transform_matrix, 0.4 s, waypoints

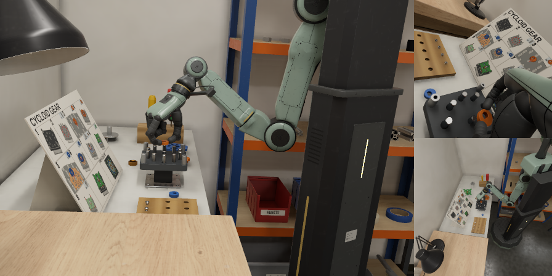R 262 383 120, 1 0 -100, -15 99 0, 12, tips 23 34 129, 24 76 131, 8 53 79, -13 50 70. Base. Camera -864 949 487, 81 -52 -26, -52 -85 7
matrix: -0.989 -0.150 0.006 0.262 -0.150 0.989 0.000 0.383 -0.006 -0.001 -1.000 0.120; gripper: 0.012; thumb: 0.023 0.034 0.129; index: 0.024 0.076 0.131; middle: 0.008 0.053 0.079; ring: -0.013 0.050 0.070
base: 0.000 0.000 0.000

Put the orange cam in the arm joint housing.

matrix: -0.987 -0.164 0.001 0.259 -0.164 0.987 0.001 0.383 -0.002 0.000 -1.000 0.109; gripper: 0.010; thumb: 0.023 0.034 0.128; index: 0.024 0.073 0.129; middle: 0.008 0.053 0.081; ring: -0.013 0.050 0.072
